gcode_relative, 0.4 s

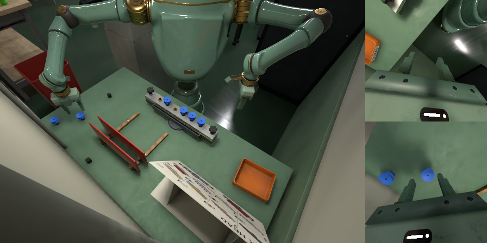R 345 -592 927, 0 0 -100, -33 94 0, 56. L 400 217 1032, 0 0 -100, -99 17 0, 56. Base. Camera 954 -85 1657, -58 4 -81, 4 100 2

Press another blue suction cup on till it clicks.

T1 G91 G1 X-0.4 Y-0.2 Z-3.8
